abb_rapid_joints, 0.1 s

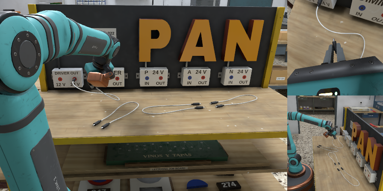R joints 32 -15 119 28 57 121, 541 -197 95, 51 15 -84, 27 -96 0, 11. Camera -458 -14 440, 86 -36 -37, -38 -92 1
MoveAbsJ [32.2,-15.3,118.5,28.5,57.4,120.5], vmax, fine, tool0;
g_MoveTo 10.8;

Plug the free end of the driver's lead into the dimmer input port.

MoveAbsJ [28.7,-14.8,118.0,17.2,47.3,148.3], vmax, fine, tool0;
g_MoveTo 0.3;
